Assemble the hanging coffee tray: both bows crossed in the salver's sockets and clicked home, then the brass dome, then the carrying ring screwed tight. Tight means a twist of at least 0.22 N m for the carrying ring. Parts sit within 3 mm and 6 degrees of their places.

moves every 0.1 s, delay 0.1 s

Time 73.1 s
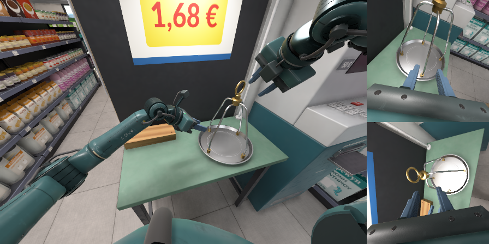C538 R557540346502576565548556432040e620517276 L521586352576558530540494409040e421580296

done
